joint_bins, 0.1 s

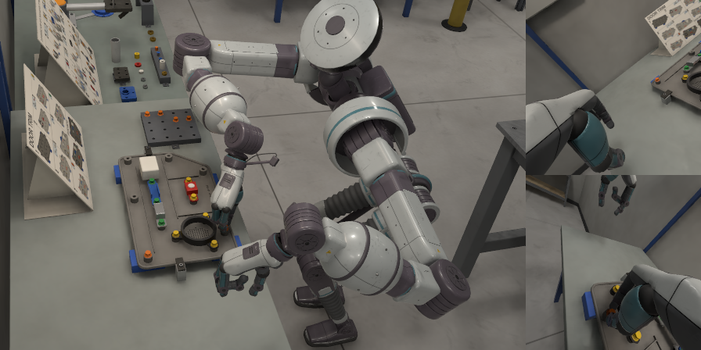R joints 130 4 -90 114 62 -69 60, 509 325 71, 0 -1 -100, 56 83 0, 0, tips 20 44 153, 24 73 155, 9 55 79. L joints -6 72 75 110 86 -85 2, 519 665 193, 1 -1 -100, -100 2 -1, 29, tips 22 -24 153, 22 -93 155, 9 -54 92. Torso joints 281. Base. Camera 717 1616 1348, -17 -75 -64, -98 14 10

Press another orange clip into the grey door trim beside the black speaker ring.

128 128 128 128 128 128 128 0 127 118 131 126 138 131 128 128 128 128 128 128 128 128 128 128 62 128 128 128 128 128 128 128 128 128 128 128 128 128
